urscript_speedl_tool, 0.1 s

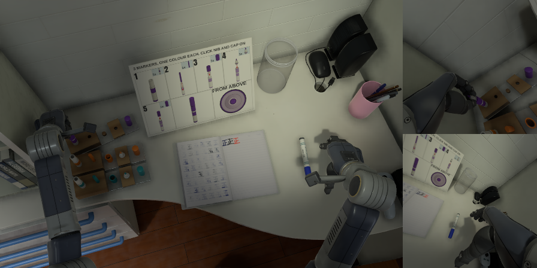R 328 926 299, 0 100 0, 7 0 100, 96, tips 15 -12 123, 21 106 124, 4 106 125, -13 107 122, -28 104 102. L -374 1013 430, -2 100 5, 37 5 -93, 3, tips 15 -38 125, 24 -57 126, 7 -55 125, -10 -41 59, -21 -41 54. Base. Camera 1132, 1 92 39, 100 -1 0

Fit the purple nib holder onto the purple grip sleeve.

speedl(in_tool([0.000, 0.000, 0.000, 0.00, 0.00, 0.00]), a=5) # right
rq_move(0) # right
set_thumb([0.000, 0.000, 0.000]) # right
set_index([0.000, 0.000, 0.000]) # right
set_middle([0.000, 0.000, 0.000]) # right
set_ring([0.000, 0.000, 0.000]) # right
set_little([0.000, 0.000, 0.000]) # right
speedl(in_tool([-0.005, -0.001, 0.022, 0.00, 0.00, 0.00]), a=5) # left
rq_move(255) # left
set_thumb([0.000, -0.037, -0.017]) # left
set_index([-0.001, 0.028, -0.004]) # left
set_middle([-0.011, 0.017, 0.000]) # left
set_ring([0.000, 0.000, 0.000]) # left
set_little([0.000, 0.000, 0.000]) # left
set_base([0.000, 0.000, 0.00])
